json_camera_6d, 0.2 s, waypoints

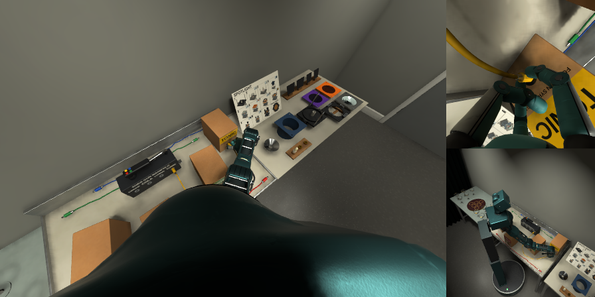R 52 -14 946, -50 -2 87, -53 -78 -33, 24, tips 0 29 107, 15 8 153, -13 7 152. Base. Camera 1706, 0 -51 -86
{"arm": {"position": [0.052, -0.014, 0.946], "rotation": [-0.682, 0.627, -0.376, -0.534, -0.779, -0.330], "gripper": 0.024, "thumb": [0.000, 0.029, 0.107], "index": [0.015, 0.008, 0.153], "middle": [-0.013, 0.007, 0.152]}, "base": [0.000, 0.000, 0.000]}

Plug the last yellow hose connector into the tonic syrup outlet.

{"arm": {"position": [0.054, -0.010, 0.943], "rotation": [-0.680, 0.630, -0.376, -0.535, -0.776, -0.333], "gripper": 0.009, "thumb": [0.000, 0.029, 0.108], "index": [-0.001, -0.001, 0.145], "middle": [0.003, -0.002, 0.143]}, "base": [0.000, 0.000, 0.001]}
